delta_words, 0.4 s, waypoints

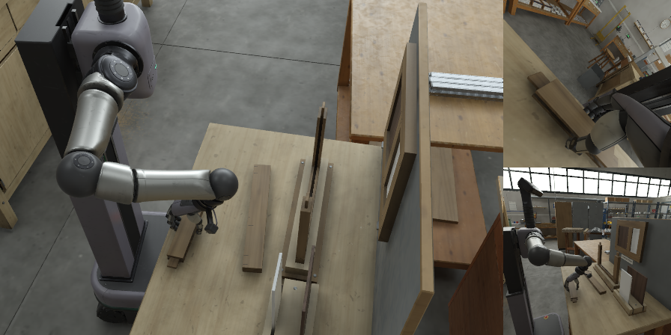R -165 1051 755, 0 100 0, -97 0 25, 43, tips 13 8 105, 18 63 105, 3 64 106, -10 66 102. Base. Camera 1969, 0 74 67, 100 1 0

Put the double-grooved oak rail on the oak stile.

R right 0 close 22t500502499i500492500m500491500r500492500 B500500500
